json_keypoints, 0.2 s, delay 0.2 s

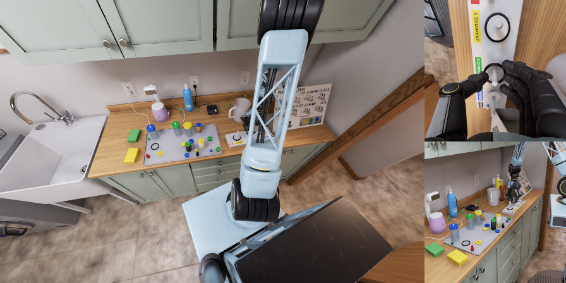R 472 -332 983, 0 0 -100, 98 -19 0, 31, tips 0 -26 175, 30 22 177, 0 28 179, -30 22 177. Camera 6 173 1733, 53 -24 -81, -41 -91 0
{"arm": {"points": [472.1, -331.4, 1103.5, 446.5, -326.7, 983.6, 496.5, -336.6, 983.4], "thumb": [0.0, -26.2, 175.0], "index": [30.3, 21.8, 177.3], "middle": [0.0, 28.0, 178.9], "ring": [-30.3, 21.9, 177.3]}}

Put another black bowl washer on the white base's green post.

{"arm": {"points": [472.4, -330.4, 1076.2, 454.7, -327.4, 956.2, 489.6, -334.2, 956.2], "thumb": [0.0, -22.3, 174.3], "index": [30.3, 21.5, 177.2], "middle": [0.0, 21.5, 177.4], "ring": [-30.3, 21.5, 177.2]}}
